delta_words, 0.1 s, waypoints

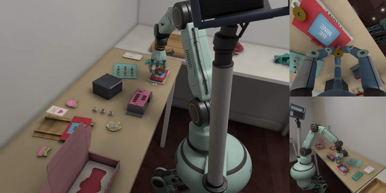R 118 680 1206, -1 100 0, -4 0 -100, 21, tips 0 -17 146, 17 10 146, -16 9 146. Base. Camera 1595, 4 58 81, 100 -7 0

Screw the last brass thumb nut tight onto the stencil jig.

R left 1 down 16 near 2 tipaway 0 close 14t500510495i487492493m512493494 B500501500
